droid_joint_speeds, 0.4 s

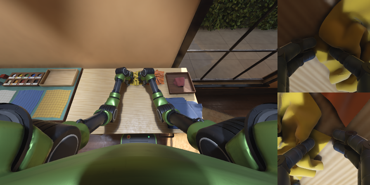R joints -16 23 72 18 -61 150, 637 -36 818, -2 -2 -100, -74 -67 3, 29, tips 0 -24 146, 12 23 147, -12 23 147. L joints -9 22 74 25 -65 138, 642 91 815, -1 1 -100, 69 -72 -2, 21, tips 0 17 142, 12 -20 145, -12 -21 145. Torso joints 638. Base. Head 0 62. Camera 98 0 1625, 47 0 -88, 0 -100 0

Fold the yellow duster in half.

[0.00, 0.00, 0.01, 0.00, 0.00, 0.00, 0.76, 0.000, 0.000, 0.000, 0.000, 0.000, 0.000, 0.000, 0.000, 0.000, 0.00, -0.01, 0.02, 0.00, -0.01, 0.00, 0.83, 0.000, 0.037, 0.021, 0.000, -0.028, 0.013, 0.000, -0.025, 0.014, 0.000, 0.000, 0.000, 0.000, 0.00, 0.00]
